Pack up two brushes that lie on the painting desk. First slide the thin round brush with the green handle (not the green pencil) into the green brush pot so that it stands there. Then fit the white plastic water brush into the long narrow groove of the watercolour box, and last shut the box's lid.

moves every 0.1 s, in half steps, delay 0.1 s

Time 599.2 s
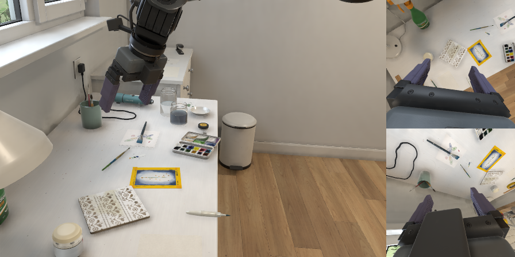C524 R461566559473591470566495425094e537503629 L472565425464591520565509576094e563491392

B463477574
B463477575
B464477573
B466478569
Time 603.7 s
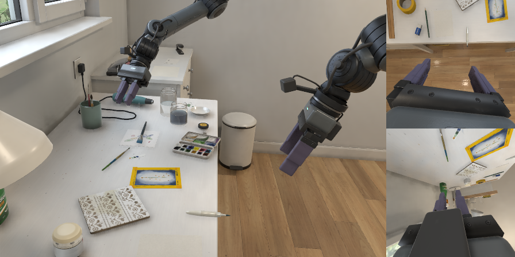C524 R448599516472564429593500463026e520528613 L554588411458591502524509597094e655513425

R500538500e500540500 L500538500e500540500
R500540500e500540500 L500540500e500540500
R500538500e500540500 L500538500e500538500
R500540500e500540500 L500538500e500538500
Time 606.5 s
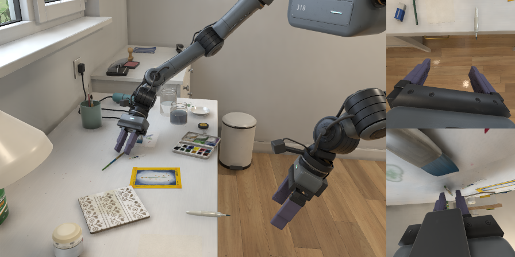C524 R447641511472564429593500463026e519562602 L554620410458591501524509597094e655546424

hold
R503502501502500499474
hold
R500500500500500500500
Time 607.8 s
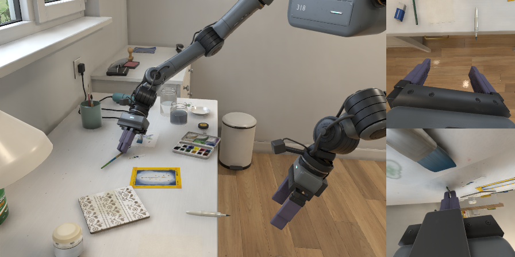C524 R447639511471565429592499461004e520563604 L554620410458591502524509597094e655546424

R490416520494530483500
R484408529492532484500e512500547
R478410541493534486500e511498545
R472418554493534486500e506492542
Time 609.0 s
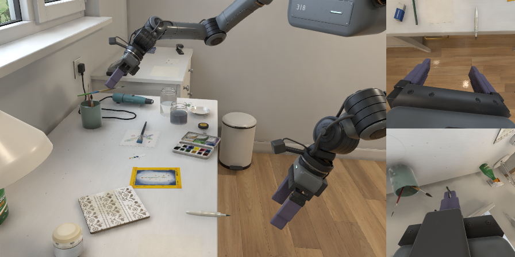C524 R429594548446568451535465413004e524557632 L554620411458591502524509597094e655546424

R460452586490534489500
R462454585490536491500
R465458576488536489500
R470466565485534488500
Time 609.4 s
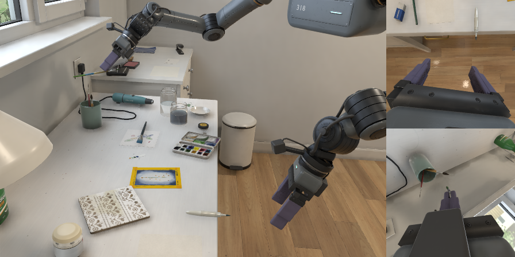C524 R421583567439569461508456411004e523553637 L554620411458591502524509597094e655546424

R478474546483532489500
R488484525479530488500e502510487
R495494510471536484500
R499500503463542479500
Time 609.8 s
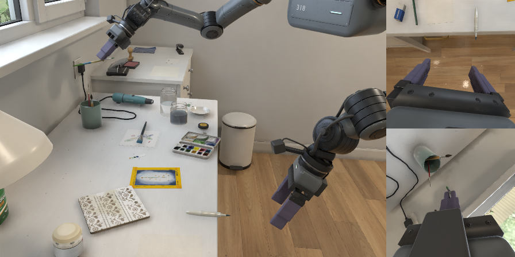C524 R416578578437570466482445419004e522552637 L554620411458591502524509597094e655546424

R500500500454552476500
R500500500446562472500
R500500500438568468500e508538442
R500500500436570467500
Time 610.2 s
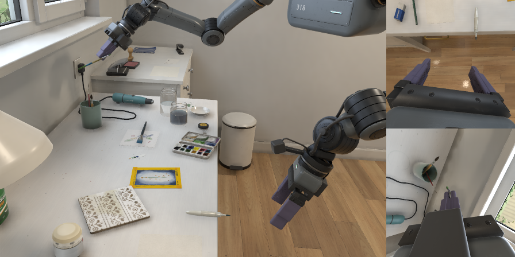C524 R416577578436570467445429456004e524558629 L554620411458591502524509597094e655546424

R499500498435570465500
R500502500435570465500
R500500500438572466500e508524423
R500500500438570466500
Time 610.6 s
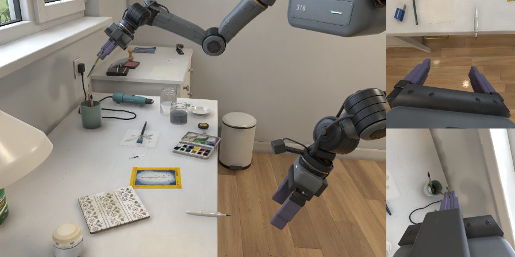C524 R416577578437570466423443527004e525565615 L554620411458591501524509597094e655546424

R499500498443564469500
R500500500450556473500
R500500500459546478500
R500500500469536483500
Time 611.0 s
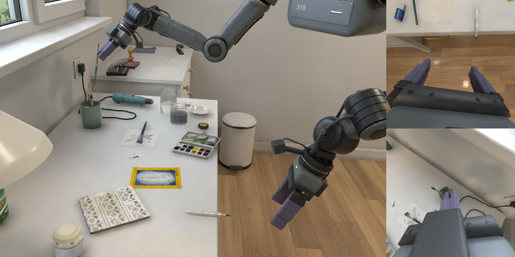C524 R416577578437570467440484579004e527568599 L554620410458591501524509597094e655546424

R500500500482522489500
R500500500490512495500
R498500501495506498500
hold
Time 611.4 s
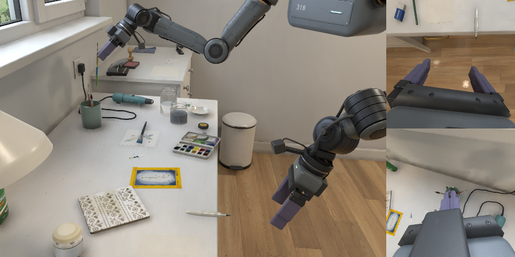C524 R416578578437570467456503590004e527569594 L554620411458591501524509597094e655546424

R500498500
hold
hold
hold
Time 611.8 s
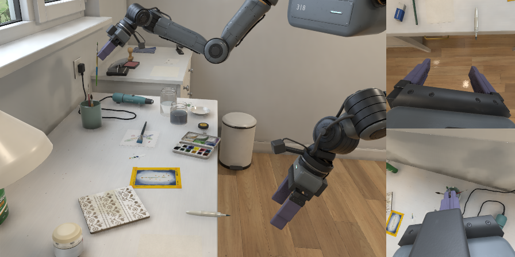C524 R416577578437570467457504590004e527569593 L554620411458591501524509597094e655546424

R500510500
R501524502
R500546500
R497562499
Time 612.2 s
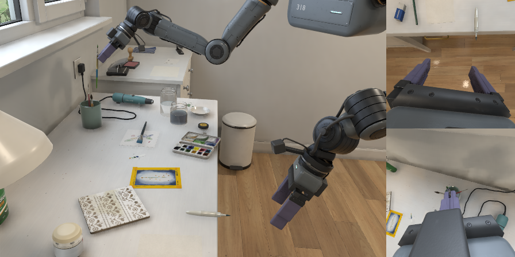C524 R416581578437570467457504590004e528570595 L554620410458591501524509597094e655546424

R497572497
R497576497
R495578498
R495578498
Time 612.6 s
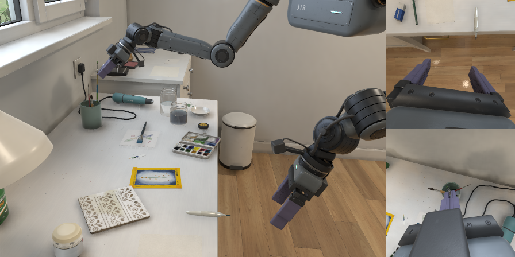C524 R415597578437570467457504590004e534573601 L554620410458591502524509597094e655546424

R497570497
R497558497
R497542497
R497528497
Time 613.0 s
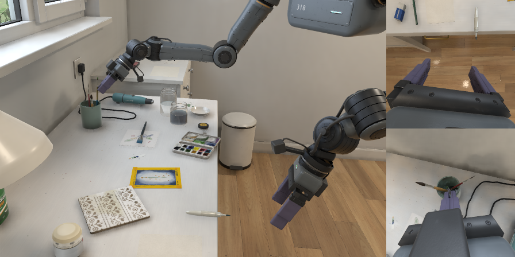C524 R414612577437570467457504590004e536574603 L554620410458591501524509597094e655546424

R497520499
R499516498
R499508498
hold
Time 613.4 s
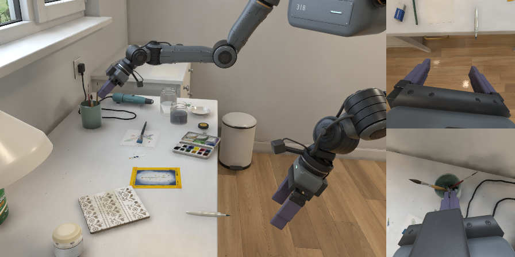C524 R413616577437570467457504590004e536574604 L554620411458591501524509597094e655546424

R500500500
hold
R500500500500500500517
hold
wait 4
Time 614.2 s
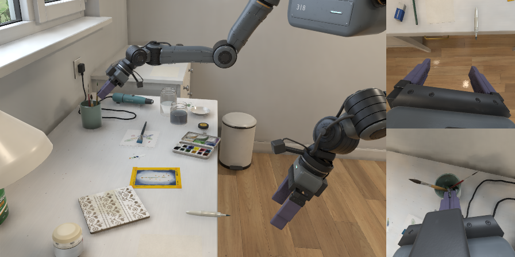C524 R413616577437570467457504590012e536574604 L554620411458591501524509597094e655546424

hold
hold
R508494504 L494502506501500504460
R518488509 L486506513503498508460
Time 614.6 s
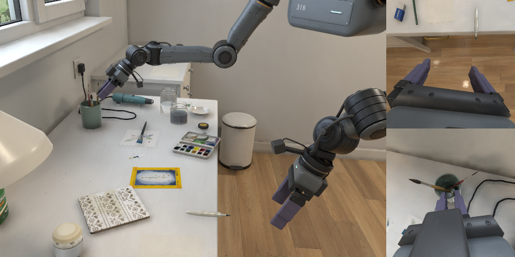C524 R413616577437570467457504590021e536574604 L554620411458591501524509597094e655546424

R532478519e530516500 L475512526503496514460
R544468525503498501500 L464516536505496520500
R554458528508492504500 L454520545507494525500
R559450530511486507500 L445522550510494530460
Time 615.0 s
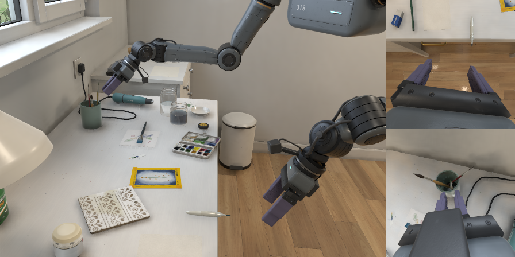C524 R420611580436570467457503590021e542577604 L549622416450586503521509597080e656549427

R559448530515482507500 L443522556511494532466
R555450530518480509500 L443522556510494530500
R544456525518480509500 L447520550510494528500
R536464519515484506500 L454518543511496526500
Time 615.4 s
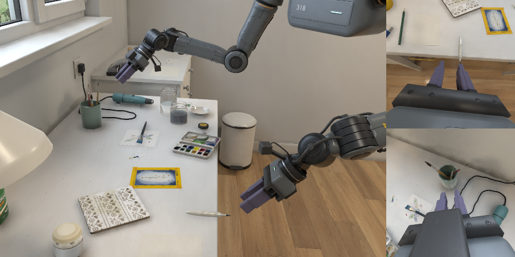C524 R433600587436570467446490584021e549580609 L537627427432573506515505599032e656558434

R525474512508488504500 L465514533509498520500
R515484507505492502500 L478508522505498513500
L489504512503498508500
L495502504
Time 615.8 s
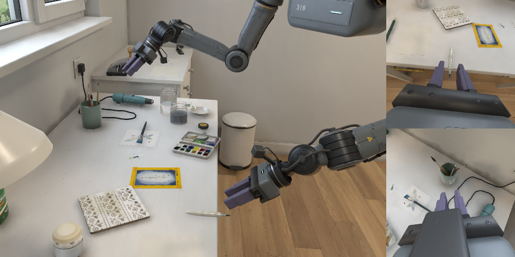C524 R439594590436570467440482577021e551579612 L529630435422561509512501599032e654564440

R500500500
hold
hold
hold
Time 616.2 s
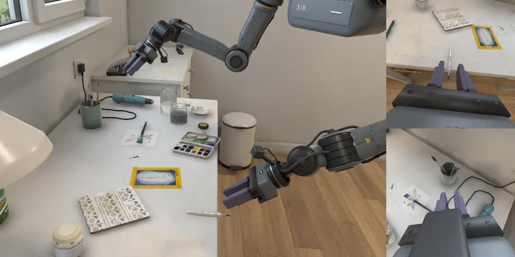C524 R439594590437570467439481577021e550579612 L528630435421560509511500599032e654564441

hold
L494510500500498500500
L485520501500494500500
L476532504500492500500
R500500500 L472540503500490500500e468526530
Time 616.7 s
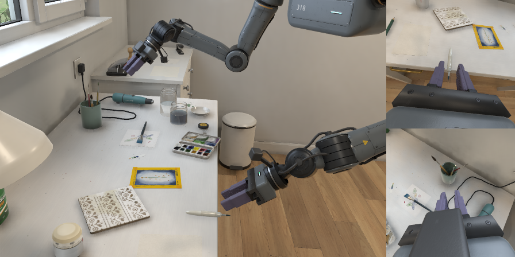C524 R439594590437570467439482577021e550579612 L527633435421560508509500600032e653566442

L481538500500492500500
L492528501
L499514498
hold
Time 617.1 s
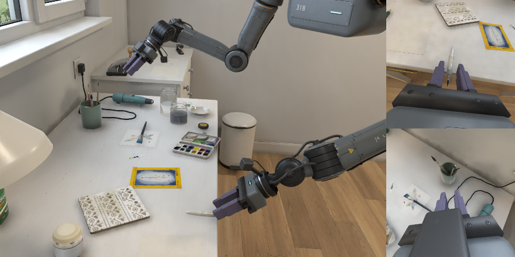C524 R439594590437570467439481577021e550579612 L523640436420560504505500600032e647570446

hold
L500500500
L500500500500500500478
hold
hold
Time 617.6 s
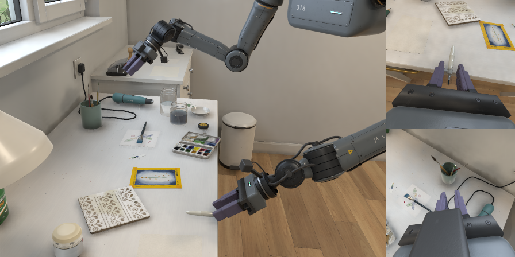C524 R439594590437570467439482577021e550579612 L523641436420560504505500600032e647570447

hold
hold
L500500500500500500496
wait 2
L500486500
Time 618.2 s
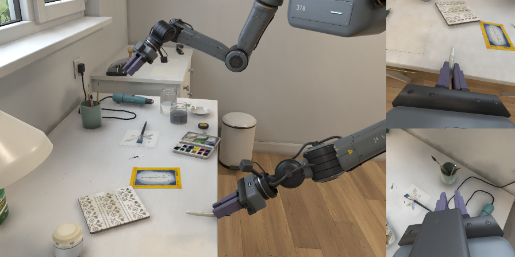C524 R439594590437570467439482577021e550579612 L523641436420560504505500600012e647570447

L499470503
L498450513
L498438532499504498500
L497452565499508498500
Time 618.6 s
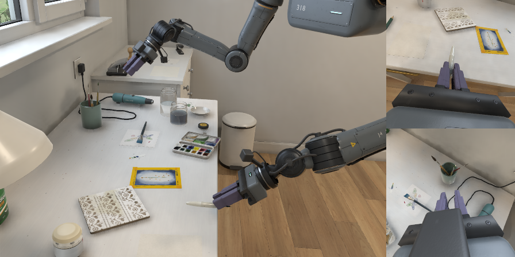C524 R439594590437570467439482577021e550579612 L522633438420560504505500600012e649569445

L492476594501510497500
L491494609501510496500e495520529
L492500611499510496500
L492504613499510496500
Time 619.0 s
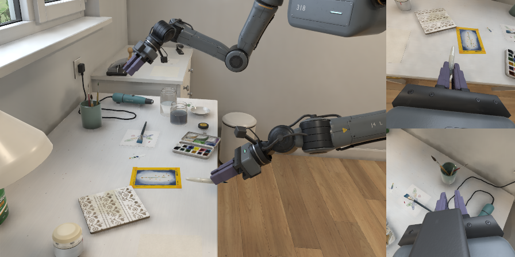C524 R439594590437570467439481577021e550579612 L521628458423563509512500599012e650570447

L493504608501510496500
L493502608501510497500
L493504610499510496500
L494504612499510496500e479522543
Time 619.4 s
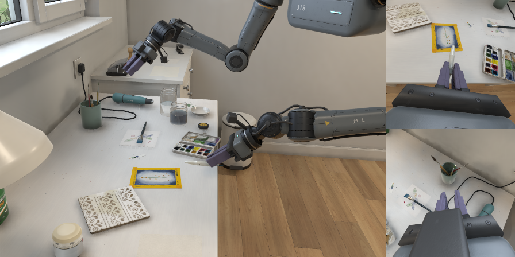C524 R439594590437570467439482577021e550579612 L519629483425565515520500598012e647574454

L492502611499510496500e476522546
L493504610499512496500e473518543
L493502608499512496500e469512538
L493502604501510496500e459504523
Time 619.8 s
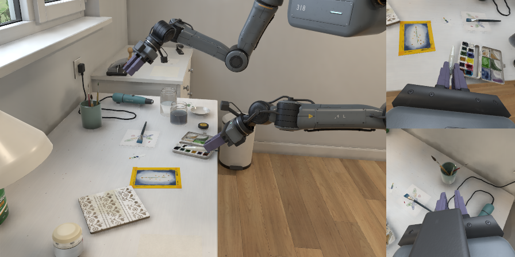C524 R439594590437570467439481577021e550579612 L518629507429567520528500596012e642579464

L493502597499508498500e458502519
L496502573499506498500
L499502551499506498500e474500511
L500502525e479496494
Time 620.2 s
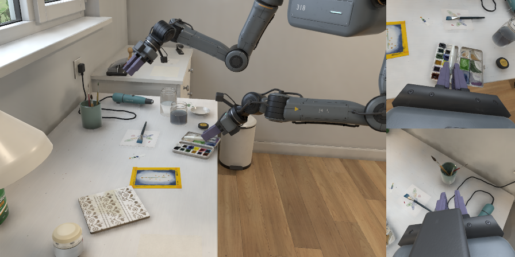C524 R439594590437570467439481577021e550579612 L517630526431569524533500594012e634580469

L498500507e486494490
Le496496493
hold
hold
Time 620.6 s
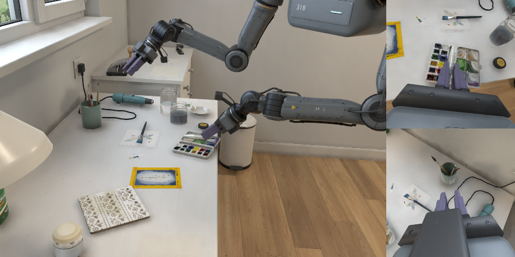C524 R439594590437570467439481577021e550579612 L517630528432569525534500594012e631579468

hold
L494506502
L491512503
L485520505
L485526505
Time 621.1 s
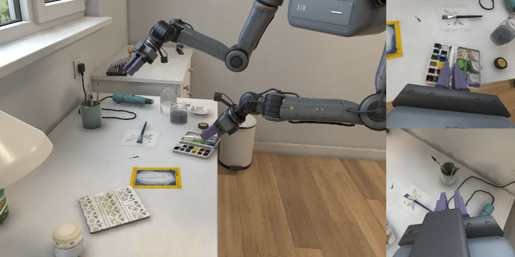C524 R439594590437570467439482577021e550579612 L516631528432569525534500594012e629579469

L491524505
L496520501
L500518500
L500514500
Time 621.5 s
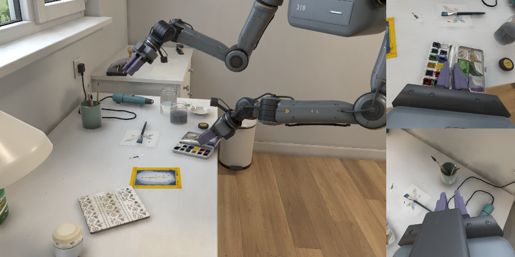C524 R439594590437570467439481577021e550579612 L513636529432569525534500594012e627579471

L500508500
L500502500
hold
hold
L500500500500500500510
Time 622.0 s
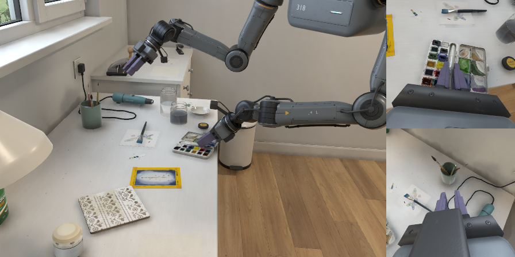C524 R439594590437570467439482577021e550579612 L513638529432569525534500594012e627579471

L500500500500500500509
hold
hold
hold
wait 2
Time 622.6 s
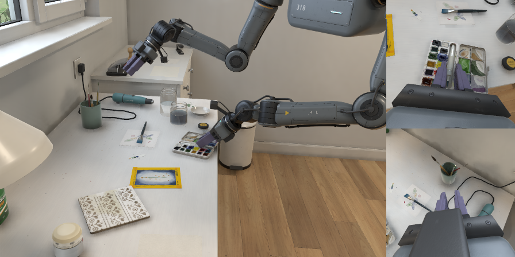C524 R439594590437570467439482577021e550579612 L513638529432569525534500594021e627579471

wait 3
L500490500
L501478502
L508464512
L518460528501500502500
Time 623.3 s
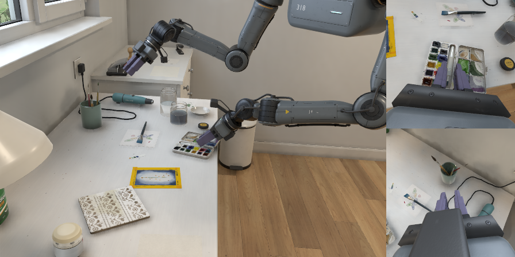C524 R439594590437570467439482577021e550579612 L513636530432569525534500594021e627579470

L531476548501500504500
L541498564502500506500e508504506
L545506569502498506500e503504509
L540504562502498506500e497502510
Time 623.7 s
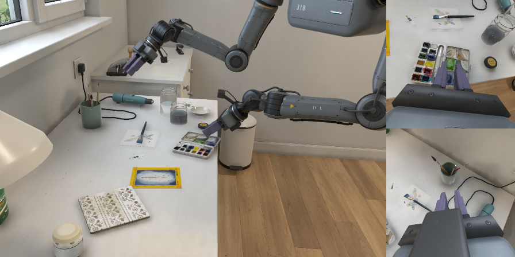C524 R439594590437570467439482577021e550579612 L520631539430567525534500594021e629580471

L531504548e490498501
L521504531501500502500e490498501
L510504516e498500505
L503502508
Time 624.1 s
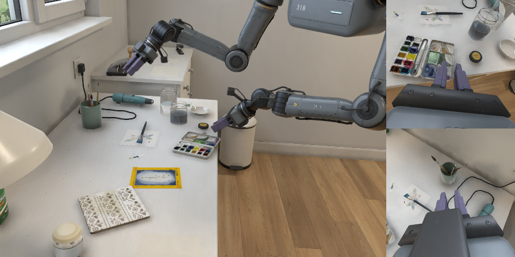C524 R439594590437570467439482577021e550579612 L527632550428565525533500594021e628580472

hold
hold
hold
L502508499500500500495
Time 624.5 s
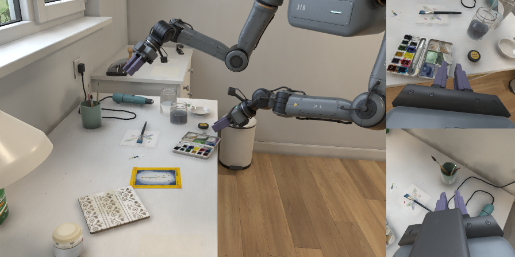C524 R439594590437570467439482577021e550579612 L527632551428564525533500594021e628580473

L502516499
L500524500
L500528500
L500526500
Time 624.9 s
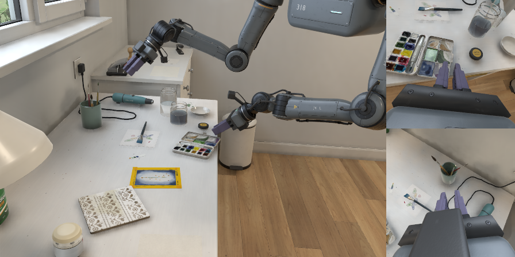C524 R439594590437570467439482577021e550579612 L527636551428564525533500594016e628580473

L502520499
L500510500
hold
L500500500
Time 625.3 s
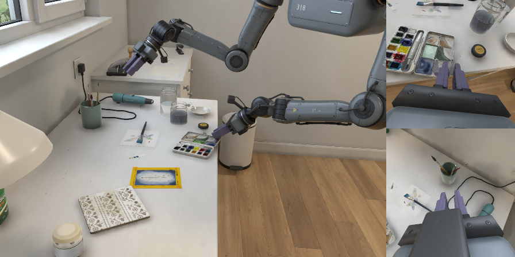C524 R439594590437570467439482577021e550579612 L527640551428564525533500594016e628580475

hold
L500500500500500500484
hold
hold
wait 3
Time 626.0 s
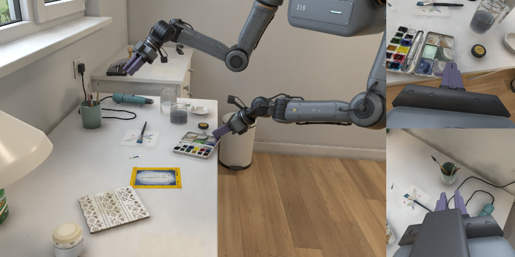C524 R439594590437570467439482577021e550579612 L527640551428564525533500594001e628580475

hold
hold
L500496500506500498500
L499490498513500495500
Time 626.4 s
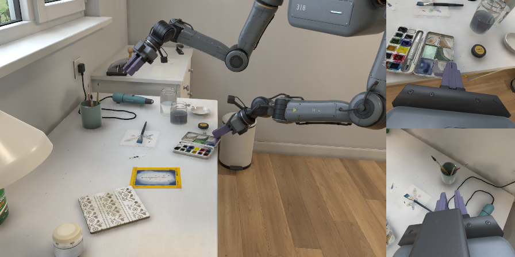C524 R439594590437570467439482577021e550579612 L527640551428564525533500594001e628580475

L499482496523500492500
L498478494530500490500
L497474492534500488500
L497476491536502488500
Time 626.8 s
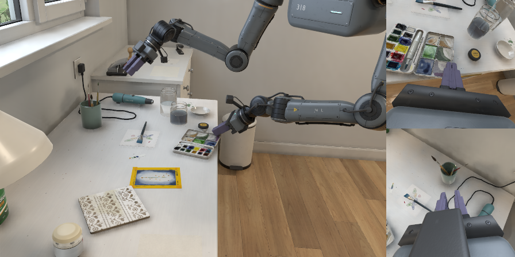C524 R439594590437570467439482577021e550579612 L527636550431564536533483593000e630580471

L497476491536502488500
L495476487534500488500
L495476487534500488500
L495480485536500488500
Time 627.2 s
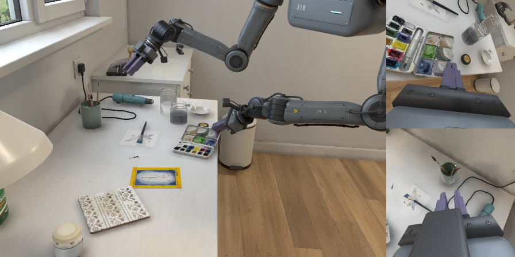C524 R439594590437570467439482577021e550579612 L527631548438558553530456584000e632579467

L494480483536500488500
L494480483534500488500
L492482482534500488500
L492484482536500488500
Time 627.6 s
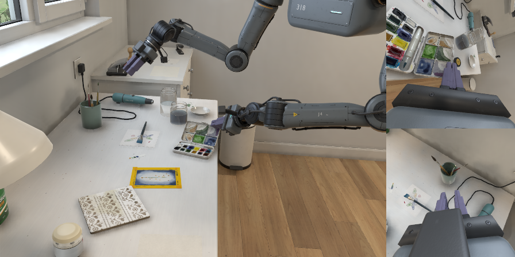C524 R439594590437570467439482577021e550579612 L525626545443547567525432569000e631577464

L491486480534500488500
L492488477534500488500
L492490477534500488500
L492492477534500488500
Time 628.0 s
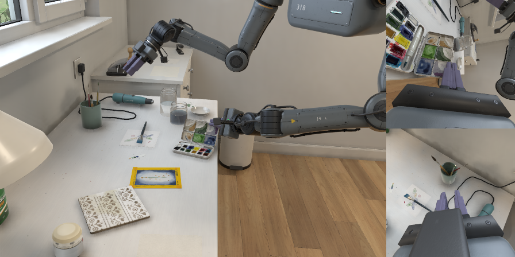C524 R439594590437570467439482577021e550579612 L524623540447533578518414548000e629577463

L490492476533498486500
L490494476533498486500
L492498475534500488500
L492498477532500489500
